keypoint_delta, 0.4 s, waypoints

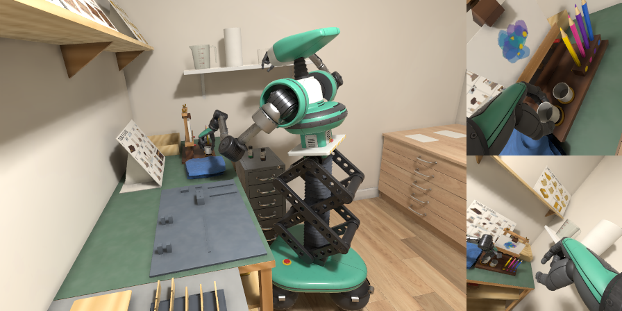R 183 71 1621, -50 86 8, -85 -50 15, 9, tips 15 29 125, 15 64 126, 7 43 74, -10 40 66, -22 39 60. L -188 487 1499, -2 100 -3, 93 1 -38, 36, tips 15 -19 124, 24 -71 125, 7 -70 125, -10 -43 56, -22 -42 51. Base. Camera 1315, -3 34 94, 100 8 0

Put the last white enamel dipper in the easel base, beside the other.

R500500500t500500500i500500500m500500500r499500500l500499500 L499506499488500507516500496t500488498i499504499m500507498r500500500l500500500
